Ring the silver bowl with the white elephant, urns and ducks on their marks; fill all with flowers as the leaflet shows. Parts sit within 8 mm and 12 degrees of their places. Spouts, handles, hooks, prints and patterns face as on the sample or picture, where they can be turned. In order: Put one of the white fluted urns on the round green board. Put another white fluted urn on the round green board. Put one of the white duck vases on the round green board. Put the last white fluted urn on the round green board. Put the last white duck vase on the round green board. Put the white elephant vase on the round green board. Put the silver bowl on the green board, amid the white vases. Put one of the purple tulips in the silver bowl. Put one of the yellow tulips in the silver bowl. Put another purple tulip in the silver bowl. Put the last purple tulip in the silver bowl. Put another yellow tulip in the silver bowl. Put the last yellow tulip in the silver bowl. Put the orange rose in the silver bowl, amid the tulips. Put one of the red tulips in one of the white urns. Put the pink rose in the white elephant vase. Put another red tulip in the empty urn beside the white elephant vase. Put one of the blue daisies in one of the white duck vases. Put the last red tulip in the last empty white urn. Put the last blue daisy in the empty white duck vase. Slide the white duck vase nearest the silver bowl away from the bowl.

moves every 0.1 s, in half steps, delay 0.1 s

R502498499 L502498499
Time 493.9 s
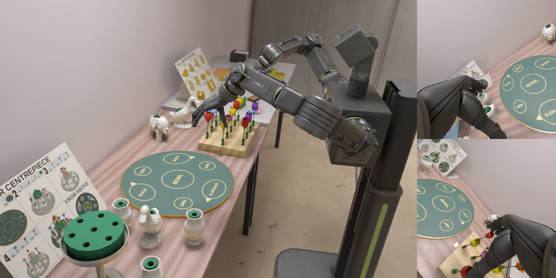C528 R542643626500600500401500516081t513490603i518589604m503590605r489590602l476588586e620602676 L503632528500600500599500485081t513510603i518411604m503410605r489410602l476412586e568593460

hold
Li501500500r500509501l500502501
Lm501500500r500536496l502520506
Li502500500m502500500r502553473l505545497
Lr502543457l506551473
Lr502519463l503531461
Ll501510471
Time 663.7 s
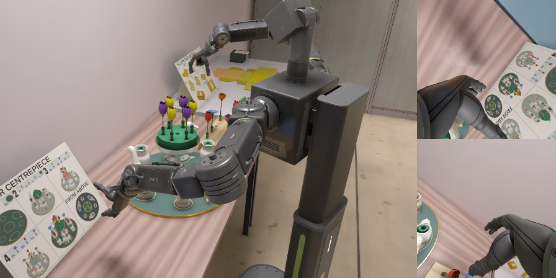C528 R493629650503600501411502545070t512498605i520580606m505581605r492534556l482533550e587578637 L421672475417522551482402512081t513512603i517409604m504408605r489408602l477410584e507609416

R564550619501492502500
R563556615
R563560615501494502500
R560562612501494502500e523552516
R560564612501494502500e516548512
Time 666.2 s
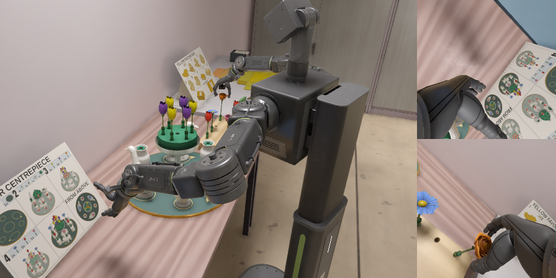C528 R521678706500600500406500533055t513504605i520572606m505571605r492534556l482533550e590618645 L421672476417522551482402512081t513512603i517409604m504408605r489408602l477410584e507609416

Rt500503500i500496500m500495500
Rt500503500i500495500m500495500
Rt500503500i500495500m500495500
Rt500499500i500495500m500499500
Ri500495500
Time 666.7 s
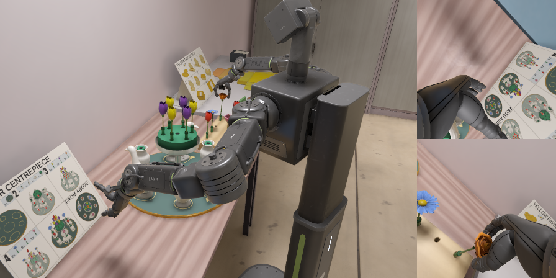C528 R521678706500600500406500533046t513507605i520565606m505565606r492534556l482533550e590618645 L421672476417522551482402512081t513512603i517409604m504408605r489408602l477410584e507609416

Ri500494500
Rt500501500i500499500m500498500
Rt500507500i500498499m500496499r500500499l500500499
R504494499t500509500r500500497l500500498
R504476499501498498500i500497500m500496499e500478500
R501450498i499496500r500500497l500500498
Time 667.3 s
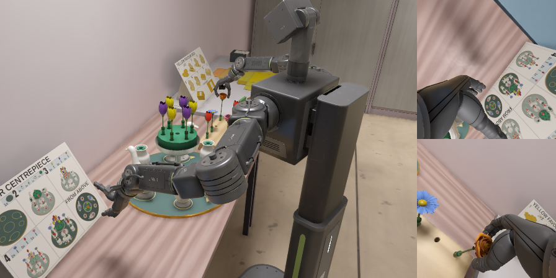C528 R521678706500600500406500533043t513507605i520563605m505564605r492534554l482533549e590618645 L421672476417522551482402512081t513512603i517409604m504408605r489408602l477410584e507609416

R501414496500500500500l500500498
R500386494r500500498
R500366492r500500498l500500498
R498358486500500500500
R493358475e513428494
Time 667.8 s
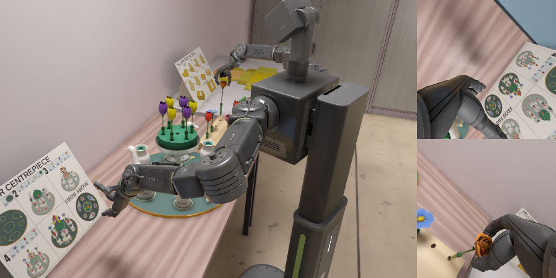C528 R521658706500600500406500533042t513508605i519562606m505563605r492534550l482533546e593608645 L421672476417521551482402512081t513512603i517409604m504408605r489408602l477410584e507609416

R489358464t501507499i500496499m500496499r499501499l500501499
R482366447
R478372431
R471384417
R468394405
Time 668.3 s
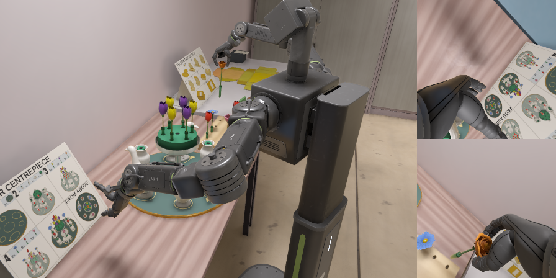C528 R517630696500600501406500533040t513509604i520561605m505562605r491534549l482534545e597595644 L421672476417522551482402512081t513512603i517409604m504408605r489408602l477410584e507609416

R463404396e509444483
R461410388e503444482
R460418385t500507500i500495500m500495500r500501499e498446480
R459422381e492450479
R461426380e485450477
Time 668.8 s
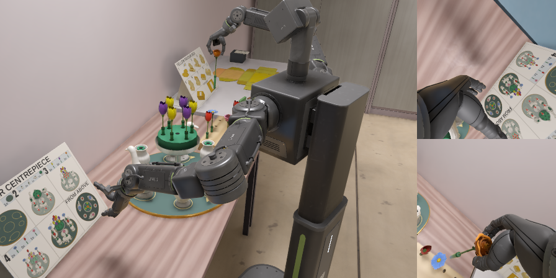C528 R509611675500600501406500533038t513510604i520560605m505561605r491535549l482534545e599583641 L421672475417522551482402512081t513512603i517409604m504408605r489408602l477410584e507609416

R458430377e478450475
R458434377e474450474
R457438375e468450470
R456440373e463450467
R456444371e460450462
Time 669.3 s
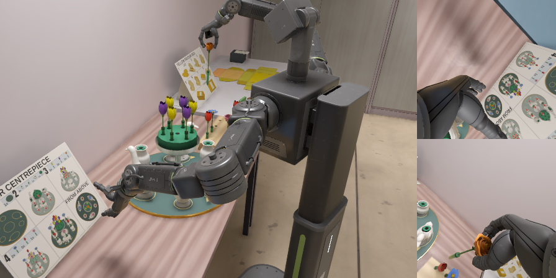C528 R500598650501600501406500533037t513510604i520559606m505560606r491535549l482534545e595573636 L421672475417522551482402512081t513512603i517409604m504408605r489408602l477410584e507609416

R456446371e455450459
R455452369e452450456
R455456369e448452451
R455460367t499508500i500495499m500495499e444454445
R454466365e443458442
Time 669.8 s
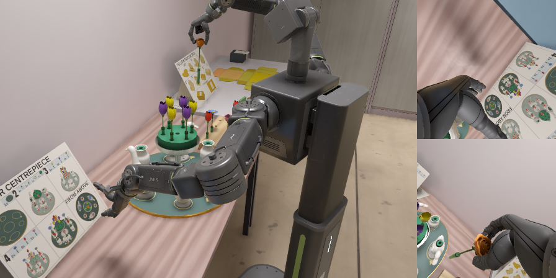C528 R490587623501600501406500533036t513511604i520558606m505560606r491535549l482534545e586562627 L421672475417522551482402512081t513512603i517409604m504408605r489408602l477410584e507609416

R456470365e440462436
R456478365e439466433
R456488363e437470429
R454500365t501508499i499496499e437476427
R455512369e437482429
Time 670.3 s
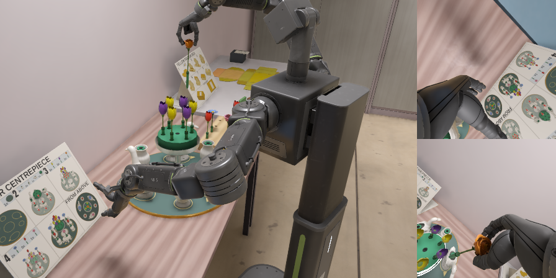C528 R480583595501600501406501533034t512511605i520557605m506559606r491535549l482534545e573554614 L421672475417522551482402512081t513512603i517409604m504408605r489408602l477410584e507609416

R462520386e444490437
R472522410e456494448
R484516444
R494508473
hold
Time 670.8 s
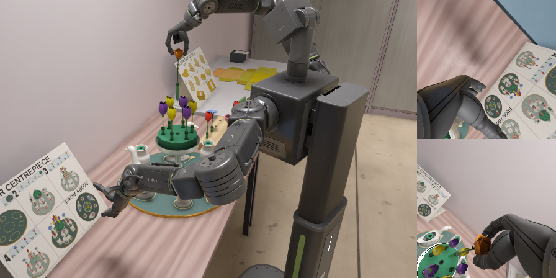C528 R472587576501600501406501533033t513512605i520557605m506559606r491535549l482534545e563551602 L421672475417522551482402512081t513512603i517409604m504408605r489408602l477410584e507609416

R504498499498498501500
hold
hold
hold
R501520502506500498500
R497544505512500497500
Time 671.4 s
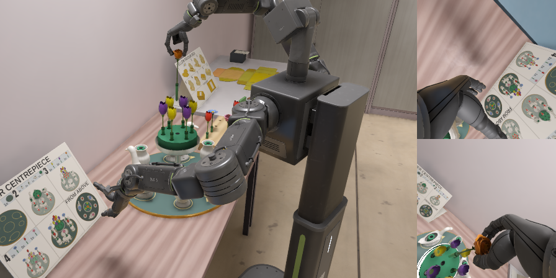C528 R472587575501600500405501532033t513512605i520557605m506558606r491535549l482534545e562552601 L421672475417522551482402512081t513512603i517409604m504408605r489408602l477410584e507609416

R497576505
R499600502e487512504
R502614501
R504616501
R506604500
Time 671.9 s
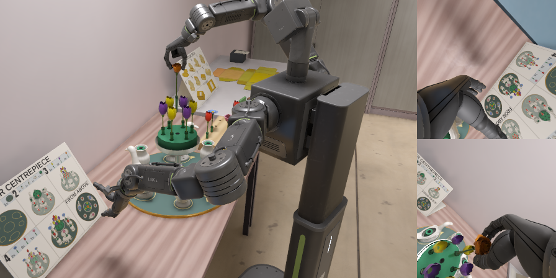C528 R471602576502600505405501533033t513512605i520557605m506558606r491535549l482534545e560554602 L421672475417522551482402512081t513512603i517409604m504408605r489408602l477410584e507609416

R506586498
R504554499
hold
hold
hold
